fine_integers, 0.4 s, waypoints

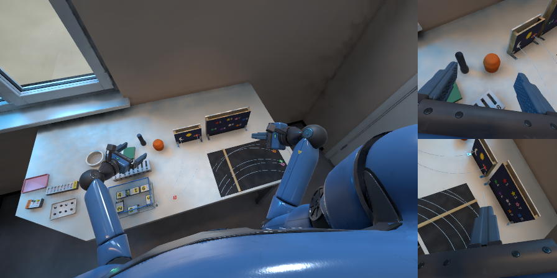R 443 -319 274, 60 43 -67, 80 -33 50, 0. L 579 194 168, 69 -51 -51, -67 -72 -17, 94. Base. Head -16 57. Camera 98 -19 893, 52 -15 -84, -28 -96 0
44327,-31862,27389,21953,17825,12489,0,57923,19370,16774,23359,-10462,14174,9400,0,0,0,-2797,9954

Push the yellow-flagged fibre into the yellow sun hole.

44723,-30632,27507,22708,17366,12770,0,57926,19369,16770,23359,-10463,14172,9400,-5,-8,0,-2779,9953
